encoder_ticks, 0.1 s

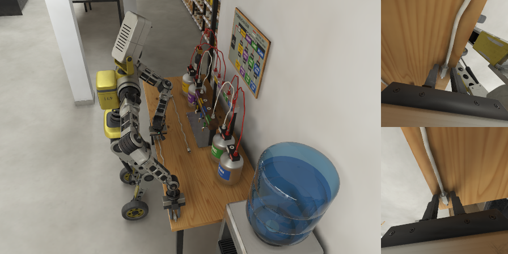R joints 61 97 -112 82 77 -37 -91, 204 -669 14, 0 -29 -96, 100 1 0, 29. L joints 57 -15 -109 89 65 -97 22, 197 -80 14, 0 29 -96, -100 0 0, 29. Torso joints 434. Base. Camera 65 -1419 1321, 19 72 -67, 97 -22 4
2738,3148,777,2985,2930,1628,1007,29,2701,1880,806,3057,2783,947,2293,29,434,0,0,2048

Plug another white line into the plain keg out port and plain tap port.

2738,3149,778,2986,2928,1627,1008,0,2701,1881,806,3058,2783,947,2293,0,434,0,0,2048
